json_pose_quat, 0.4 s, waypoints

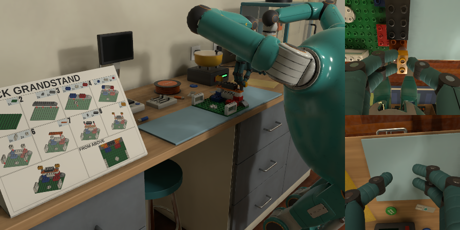R 392 -223 133, -1 0 -100, 1 100 0, 29, tips 0 -24 146, 12 22 146, -12 23 147. L 391 -35 120, 1 -1 -100, -3 -100 1, 10, tips 0 14 145, 12 -14 146, -12 -13 146. Base. Camera -319 1129 494, 65 -67 -37, -72 -70 0
{"right": {"position": [0.392, -0.223, 0.133], "rotation": [0.003, -0.004, -1.000, 0.001], "gripper": 0.029, "thumb": [0.000, -0.024, 0.146], "index": [0.012, 0.022, 0.146], "middle": [-0.012, 0.023, 0.147]}, "left": {"position": [0.391, -0.035, 0.120], "rotation": [0.003, 1.000, -0.013, 0.004], "gripper": 0.010, "thumb": [0.000, 0.014, 0.145], "index": [0.012, -0.014, 0.146], "middle": [-0.012, -0.013, 0.146]}, "base": [0.000, 0.000, 0.000]}

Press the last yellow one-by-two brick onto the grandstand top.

{"right": {"position": [0.393, -0.223, 0.133], "thumb": [0.000, -0.023, 0.146]}, "left": {"rotation": [0.002, 1.000, -0.014, 0.003], "gripper": 0.021, "thumb": [0.000, 0.021, 0.145], "index": [0.012, -0.020, 0.146], "middle": [-0.012, -0.020, 0.146]}}
